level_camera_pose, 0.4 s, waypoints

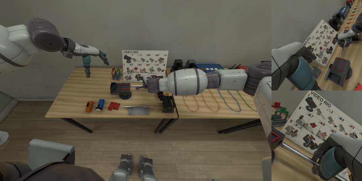R 86 623 501, 0 98 18, 0 -18 98, 8, tips 22 45 152, 34 74 154, 9 74 154. L -233 370 435, 1 100 2, -61 2 -79, 119, tips 21 14 152, 30 -130 154, 6 -130 154. Base. Head 8 54. Camera 718, 0 81 59, 100 0 0
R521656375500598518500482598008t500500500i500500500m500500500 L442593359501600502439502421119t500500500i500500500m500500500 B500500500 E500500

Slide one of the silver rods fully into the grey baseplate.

R518656375500598518499482598000t503528488i497484494m499485493 L442593359501600502440502420119
